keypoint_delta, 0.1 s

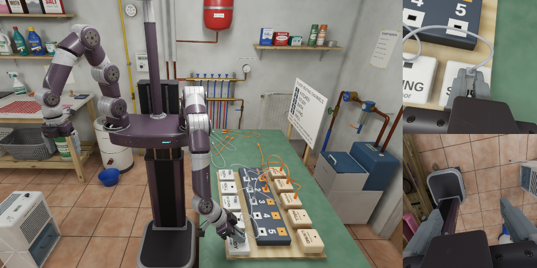R -554 506 774, 0 100 0, -100 0 0, 94. L 157 758 561, 66 75 -2, 1 -4 -100, 15. Base. Camera 823, 1 48 88, 100 -1 0

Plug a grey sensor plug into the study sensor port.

R501500499499500500499500500 L502508501497503515497502485 B500500500
